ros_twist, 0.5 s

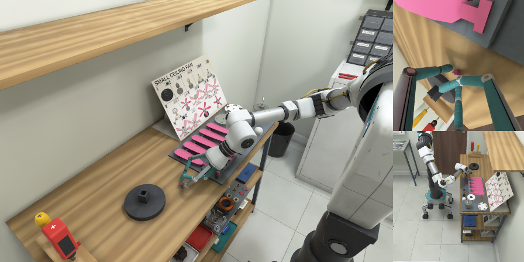R 498 3 812, 49 51 -71, -87 35 -35, 36, tips 0 -20 200, -29 -17 165, -17 10 199. Base. Camera 95 470 1544, 47 -63 -61, -80 -60 0

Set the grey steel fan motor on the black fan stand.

twist: {linear: {x: 0.000, y: 0.000, z: -0.001}, angular: {x: 0.00, y: 0.00, z: 0.00}}
gripper: {position: 0.034}
thumb: {thumb_x: 0.000, thumb_y: 0.010, thumb_z: 0.002}
index: {index_x: -0.004, index_y: -0.001, index_z: -0.013}
middle: {middle_x: 0.008, middle_y: -0.004, middle_z: 0.002}
cmd_vel: {linear: {x: 0.000, y: 0.000}, angular: {z: 0.000}}
